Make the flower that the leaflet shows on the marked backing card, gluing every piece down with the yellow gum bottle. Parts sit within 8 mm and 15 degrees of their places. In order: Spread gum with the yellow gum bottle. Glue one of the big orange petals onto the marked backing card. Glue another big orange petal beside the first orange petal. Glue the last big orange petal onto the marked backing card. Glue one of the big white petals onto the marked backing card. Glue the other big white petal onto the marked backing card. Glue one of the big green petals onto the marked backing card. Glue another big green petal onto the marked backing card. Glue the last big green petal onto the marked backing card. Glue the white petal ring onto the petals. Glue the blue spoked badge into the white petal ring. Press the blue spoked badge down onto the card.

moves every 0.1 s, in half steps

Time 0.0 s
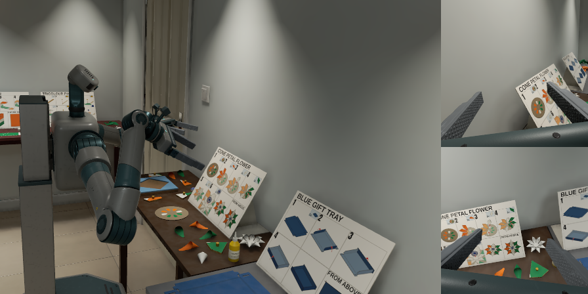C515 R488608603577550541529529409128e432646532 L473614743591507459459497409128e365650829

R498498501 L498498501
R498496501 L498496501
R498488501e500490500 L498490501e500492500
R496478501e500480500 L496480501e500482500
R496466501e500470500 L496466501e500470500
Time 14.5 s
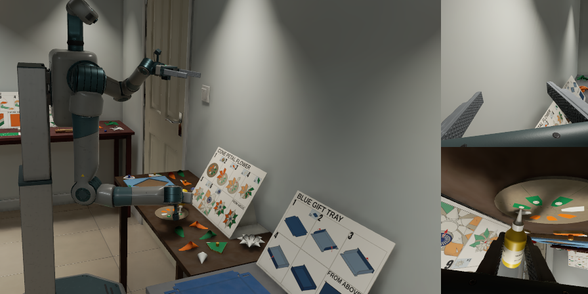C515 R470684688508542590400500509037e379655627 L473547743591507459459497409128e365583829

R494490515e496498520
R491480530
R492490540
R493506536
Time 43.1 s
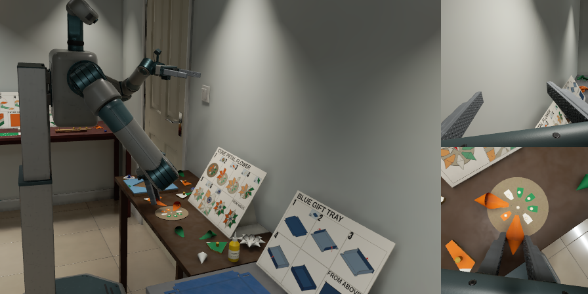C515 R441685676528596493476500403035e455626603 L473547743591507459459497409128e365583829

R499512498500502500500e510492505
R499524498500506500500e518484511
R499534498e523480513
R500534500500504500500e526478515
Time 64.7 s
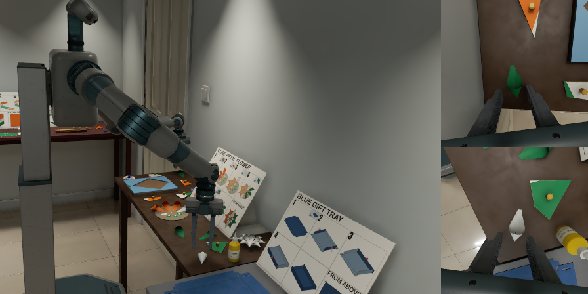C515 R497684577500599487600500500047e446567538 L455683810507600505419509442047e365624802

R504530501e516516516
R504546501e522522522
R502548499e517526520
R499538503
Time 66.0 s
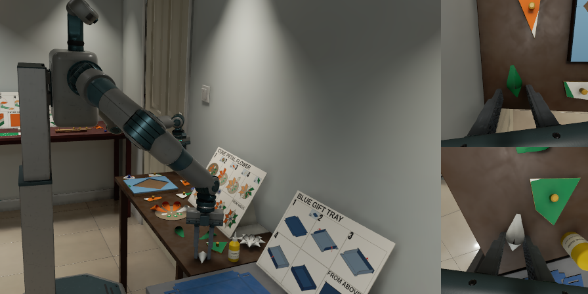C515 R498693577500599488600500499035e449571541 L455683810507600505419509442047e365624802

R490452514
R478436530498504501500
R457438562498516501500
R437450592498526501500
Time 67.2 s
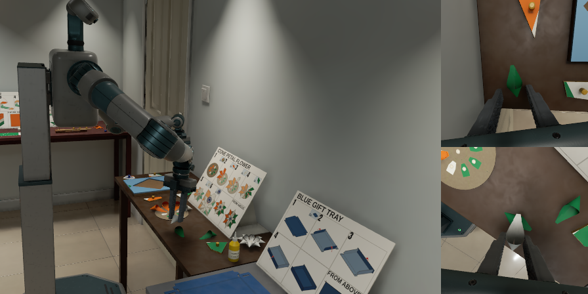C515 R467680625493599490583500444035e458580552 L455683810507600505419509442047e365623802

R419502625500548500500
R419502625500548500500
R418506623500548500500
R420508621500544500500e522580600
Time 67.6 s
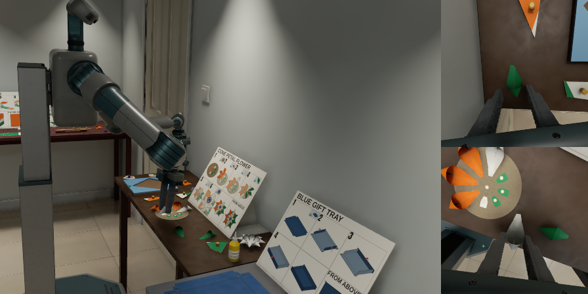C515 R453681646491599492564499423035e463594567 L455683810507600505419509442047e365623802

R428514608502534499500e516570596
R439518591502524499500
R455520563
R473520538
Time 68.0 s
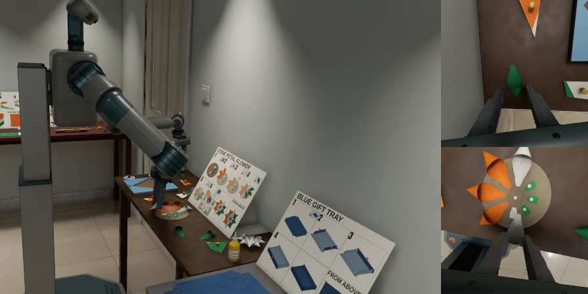C515 R444684661490599493553500415035e465605581 L455684810507600505419509442047e365623802

R487512517
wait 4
R499500498
hold
hold
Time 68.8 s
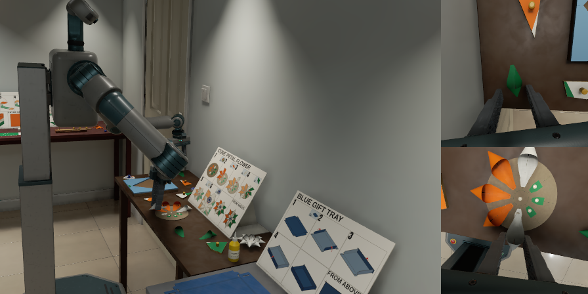C515 R443685662490599494553500415035e464607583 L455683810507600505419509442047e365623802

R501512497
R503526495
R503538495
R501538497500502500500
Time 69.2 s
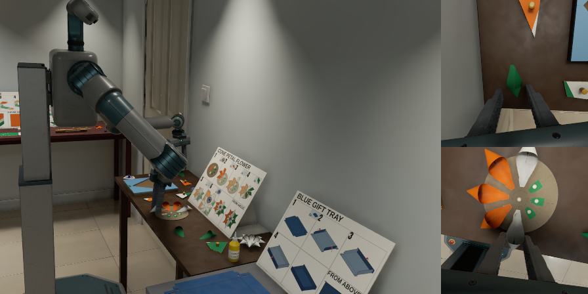C515 R443689662490599494553500415035e463608583 L455683810507600505419509442047e365623802

R500530500
R500520500
hold
R497504499
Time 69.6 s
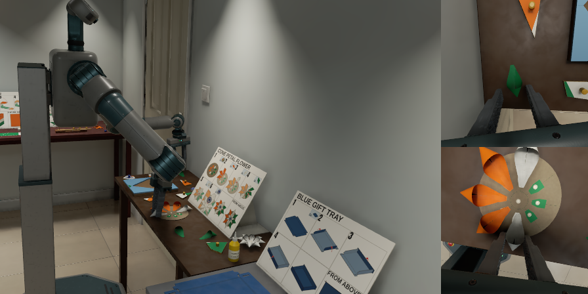C515 R444693662490599494552500414035e462610583 L455683810507600505419509442047e365623802

hold
hold
R497500499500498500510
R497500499501498502506
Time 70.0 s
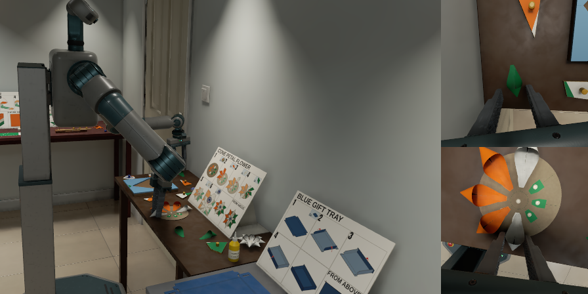C515 R444694661490599494552500415045e462610583 L455683810507600505419509442047e365623802

hold
R500498500500500500500
R500492500
R498484501
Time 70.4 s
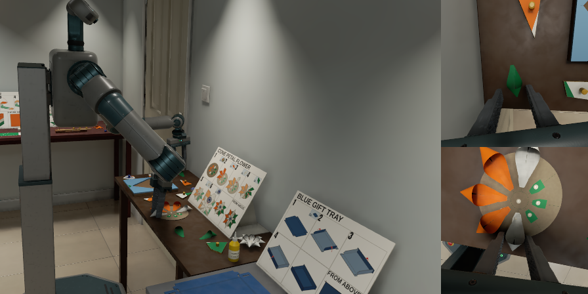C515 R444693662490599494552500415041e462610583 L455683810507600505419509442047e365624802

R501464496500504500500
R505442490499512498500
R519432473496534495500
R536438455492564488500
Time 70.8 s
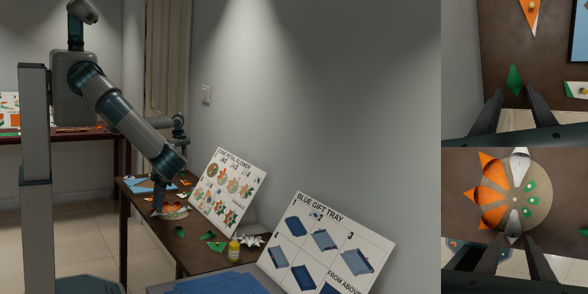C515 R445686660490599494546499411041e463607581 L455683810507600505419509442047e365623802

R548456436491590484506e486468439
R555474425490604482500e478470433
R559486422492608482500e473472431
R561494421493610479500e468478435
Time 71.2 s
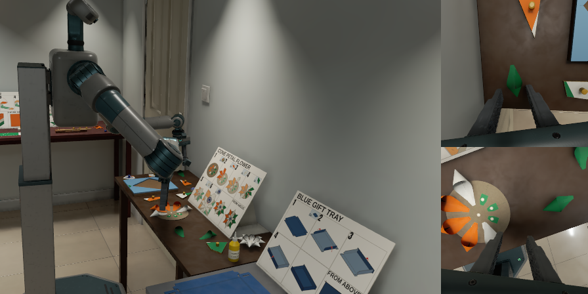C515 R454680649496600492491492401047e460602570 L455683810508600505419509442047e365623802

R561498423495610478500e467480437
R561502423497608478500e466480442
R557506424498600480500e468480447
R553512430500586481500e471480455
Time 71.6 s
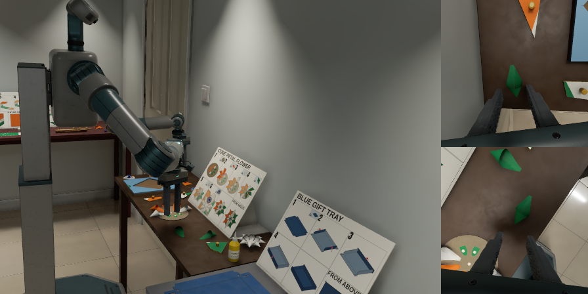C515 R464680636503600491433495426047e454598559 L455683810507600505419509442047e365624802

R541516445499562485500
R527518462501536491500
R514516479501516496500
hold
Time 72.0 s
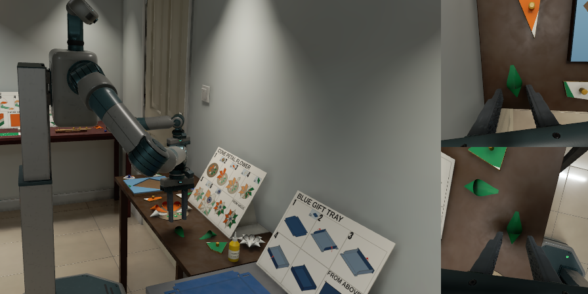C515 R470683628506599490415500448047e451596554 L455683810507600505419509442047e365623802

hold
hold
R498498501
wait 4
R499498503
hold
hold
hold
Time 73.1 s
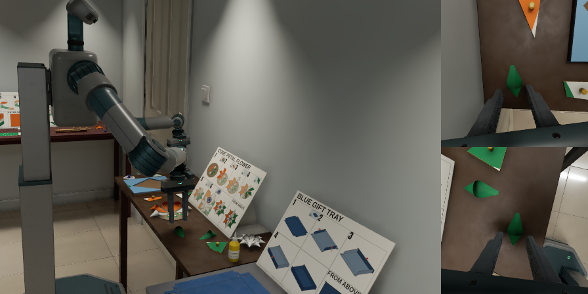C515 R471684628506599490415500448047e451596554 L455683810507600505419509442047e365623802

R497514499
R499532496
R499546496
R499548496
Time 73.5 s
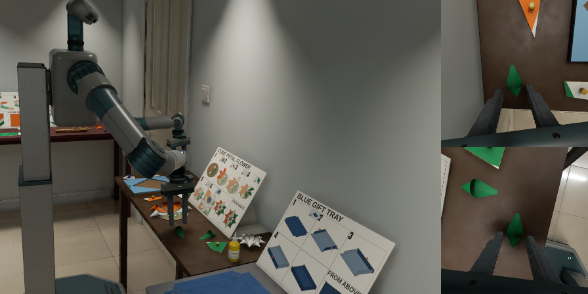C515 R471688627506599490415500448047e450598555 L455683810507600505419509442047e365623802

R499538498
R497528499
hold
R498504501500500500485
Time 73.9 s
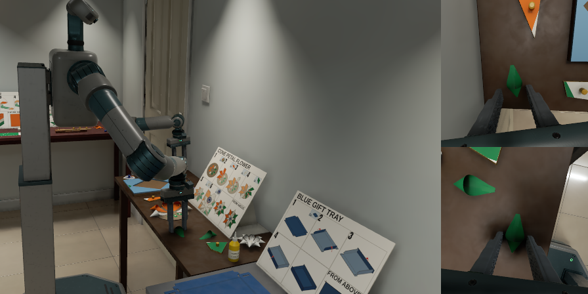C515 R471694627506599490415500448047e449600556 L455683810507600505419509442047e365623802

hold
hold
hold
R498496501500500500496
R498486501
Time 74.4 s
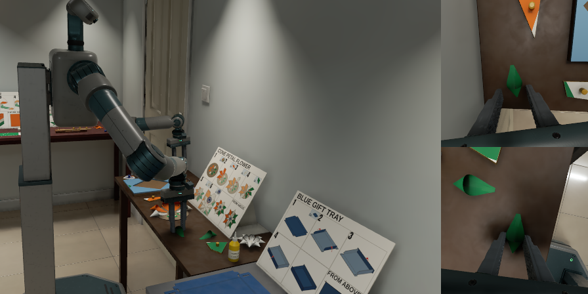C515 R471694627506599490415500448035e449600556 L455683810507600505419509442047e365623802

R498472501500498500500
R496452506499482498500
R491436511500458500500
R484438522500424500500
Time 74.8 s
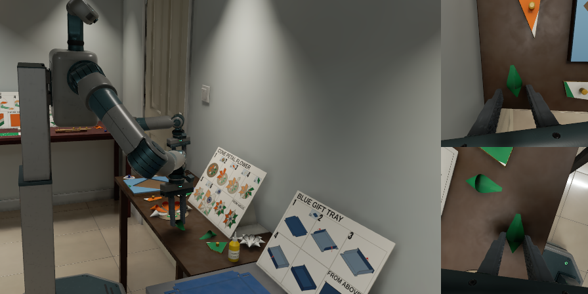C515 R470686628508599490423500436035e450598554 L455683810507600505419509442047e365623802

R477450533500398500500e521470501
R472468543500380500500e523478507
R469480548500374500500e523484512
R470488550500372500500e521490512
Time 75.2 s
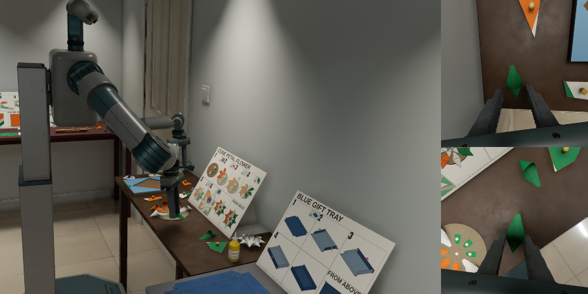C515 R466681636512599497481500402035e453593555 L455684810507600505419509442047e365624802

R468492550501372502500e520492515
R468496550500372500500e521492518
R467500553500372500500e524494522
R467504553500372500500e530492526
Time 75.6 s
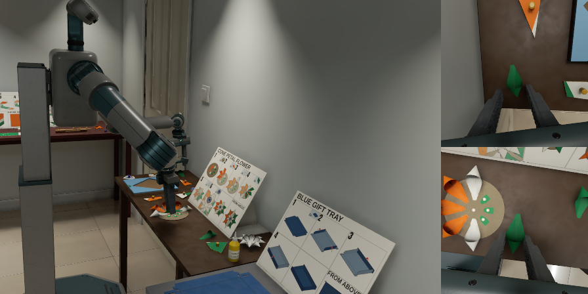C515 R461680644511599506554499416035e457592558 L455683810508600505419509442047e365623802

R468508550501374502500
R471512545501386502500
R475516540501404502500
R480520530502434499500
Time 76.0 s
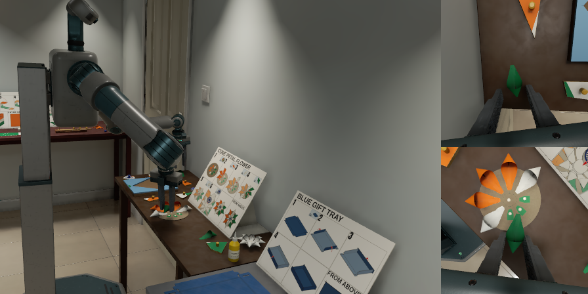C515 R456683652504599511594500465035e461592563 L455683810507600505419509442047e365624802

R487522519502460499500
hold
R494508502
hold
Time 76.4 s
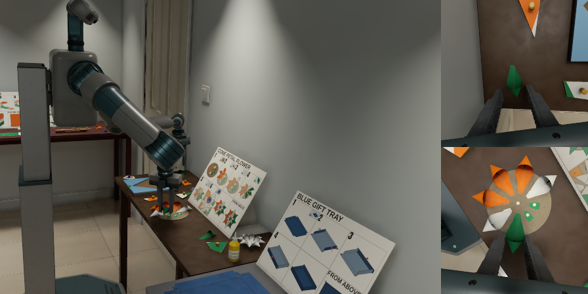C515 R455685654503599512597500477035e462593565 L455683810507600505419509442047e365624802

R497500499
hold
hold
R500512500
R499524498
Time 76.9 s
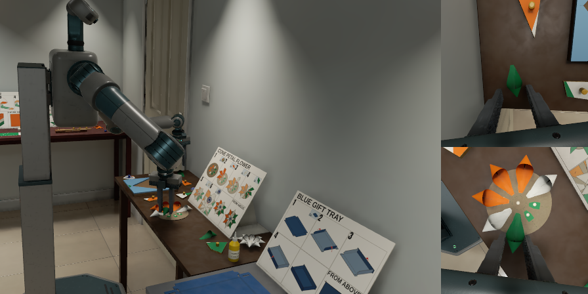C515 R455687654503599512597500477035e462593565 L455683810507600505419509442047e365624802

R499536498
R499536498
R498530501
R498520501
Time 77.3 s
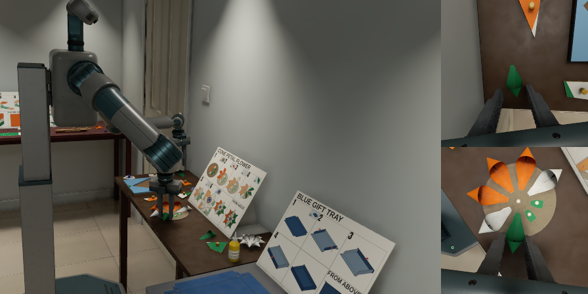C515 R455693653503599512597500476035e461596566 L455683810507600505419509442047e365624802

hold
R498502501
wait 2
R497500499500498500510
R497498499500498500506
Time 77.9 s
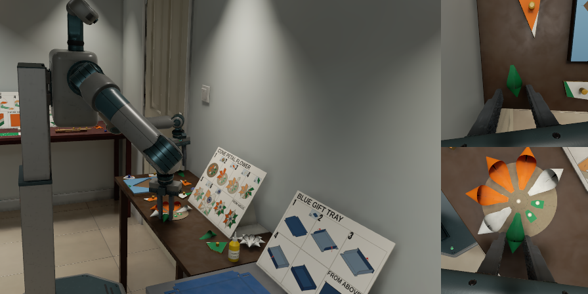C515 R455693654503599512597500477044e461597566 L455683810507600505419509442047e365624802

hold
hold
R500492500
R500482500
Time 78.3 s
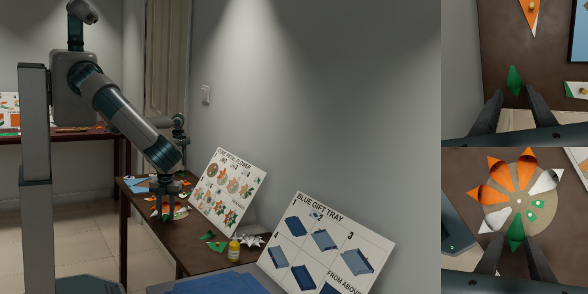C515 R455693653503599512597500477041e461597566 L455683810507600505419509442047e365624802

R503464497499496498500e512476498
R512440492499488496500
R529432480498464492500
R550442465498432486500
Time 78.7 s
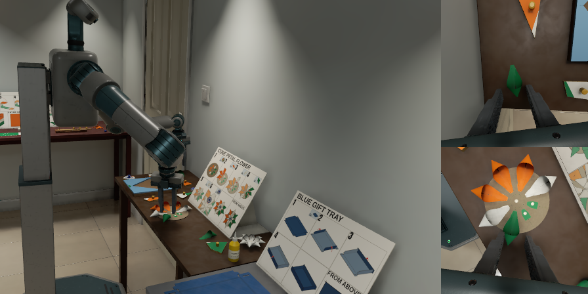C515 R459684652504599512599497489041e463591564 L455683810507600505419509442047e365623802

R565462455496406480506
R574476450494392477500
R574486450492388475500
R577490452489386474500e503444476
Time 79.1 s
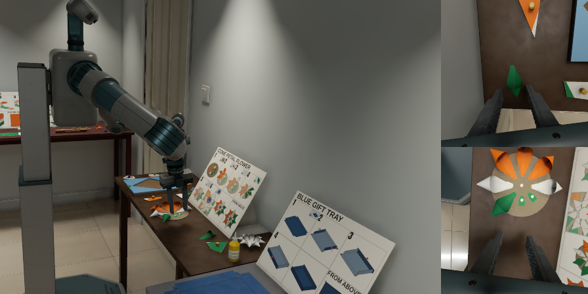C515 R471680643510599513586485549047e463580558 L455683810507600505419509442047e365623802

R575494452487386473500
R577494452487386473500
R574496450485386473500
R574498450482386472500
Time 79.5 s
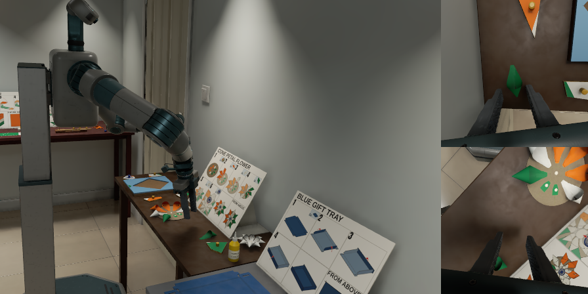C515 R484679635516598514534481592047e462572553 L455683810507600505419509442047e365624802

R574500450480386471500e498466488
R575502452478388471500
R573504453479398473500
R569508454480414477500
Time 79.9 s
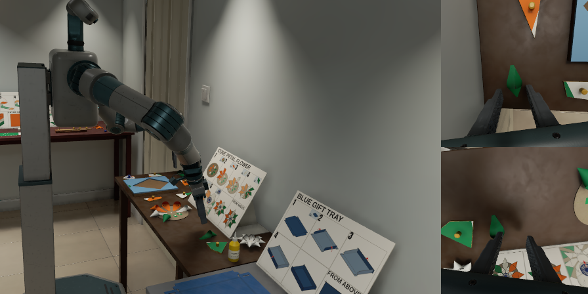C515 R497680627523596515469492595047e461567551 L455683810507600505419509442047e365623802

R557512462484438484500
R541514472491464490500
R524512484496484495500
R510506492499494496500
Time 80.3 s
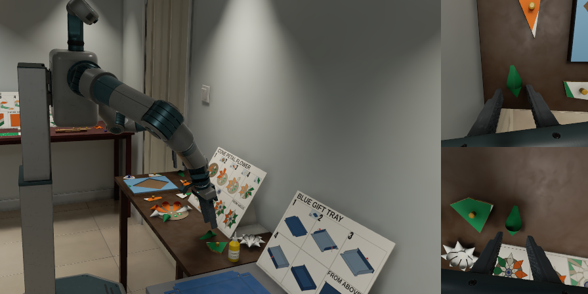C515 R504683622524596515449499586047e461565551 L455683810507600505419509442047e365624802

hold
hold
hold
R500514500
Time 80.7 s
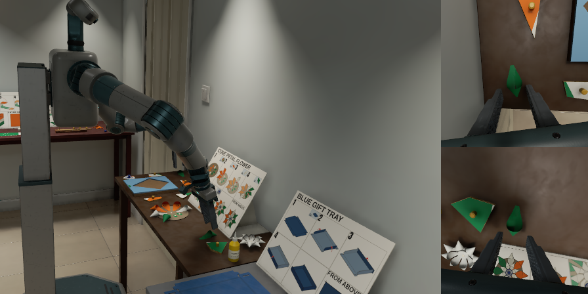C515 R504683622525596515448500586047e461565551 L455683810507600505419509442047e365624802

R499532498
R499546498
R499548498
R500538500500498500500
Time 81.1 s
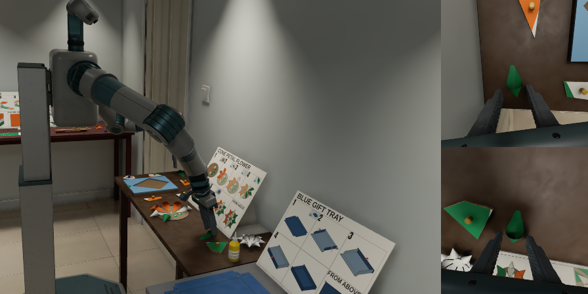C515 R505691622525596515448500586047e462569553 L455683810507600505419509442047e365624802

R497526499
R497512499
R496504501500500500485
hold
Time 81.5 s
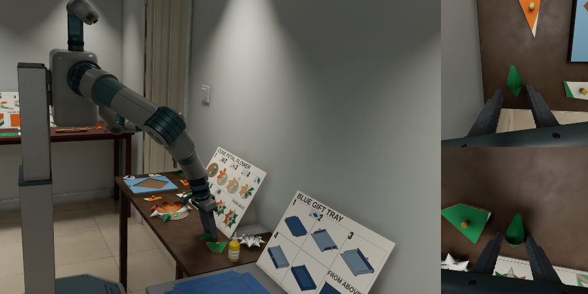C515 R505693622525596515448500585036e463571554 L455683810507600505419509442047e365624802

R498498501
hold
R498496501
R498488501500500500496
R496474501500502500500e504482499
R490450508500508500500e499476492
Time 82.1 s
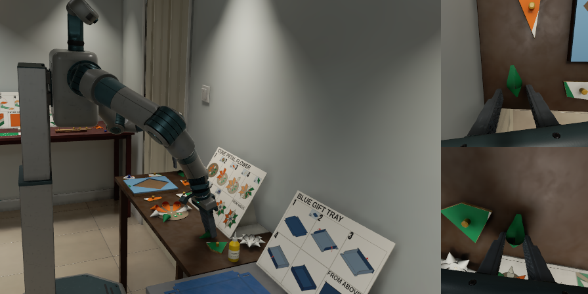C515 R505692622525596515448500585035e463570554 L455683810507600505419509442047e365624802

R481432519500520500500e496476489
R463434535498546501500e500502500
R447448551498570501500
R431468565500590500500
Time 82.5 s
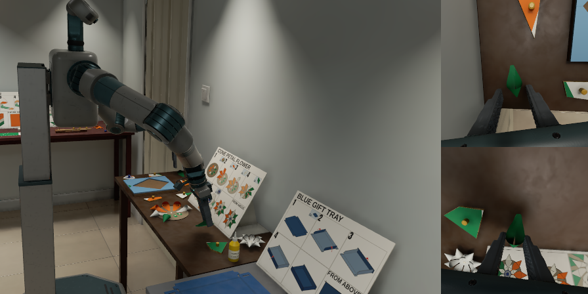C515 R500682627527596509468500595035e463569553 L455683810507600505419509442047e365624802

R425480573499602498500
R420490577499608498500
R419496579500610500500e551576616
R418500577500610500500
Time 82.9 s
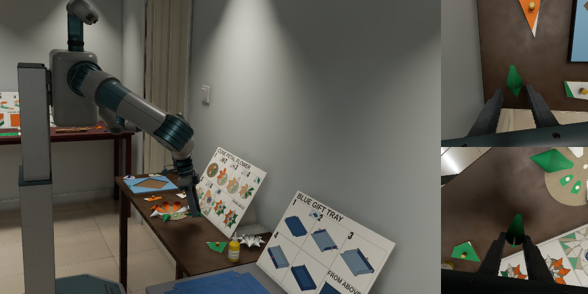C515 R487680639528596492528500596035e470580567 L455683810507600505419509442047e365624802

R419504575500610500500
R424510569498598501500
R430518563498582501500
R448522548500556500500
